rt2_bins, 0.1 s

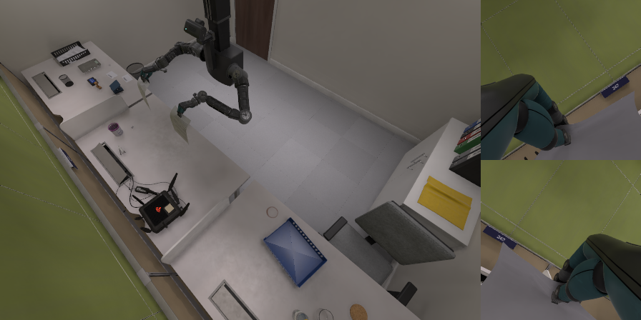R 544 -402 1100, 65 -12 -75, 74 -14 66, 0, tips 14 42 126, 23 52 126, 3 51 127, -13 47 122. L 572 126 1105, 69 -11 -72, -71 11 -70, 0, tips 15 -39 125, 21 -51 126, 4 -47 126, -12 -47 122. Base. Camera 992 1192 2253, -35 -35 -87, -70 71 -1

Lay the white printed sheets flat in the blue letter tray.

0 128 128 128 128 128 128 255 128 128 128 128 128 128 128 128 128 128 128 128 128 128 128 128 128 128 254 128 128 128 128 128 128 128 128 128 128 128 128 127 138 127
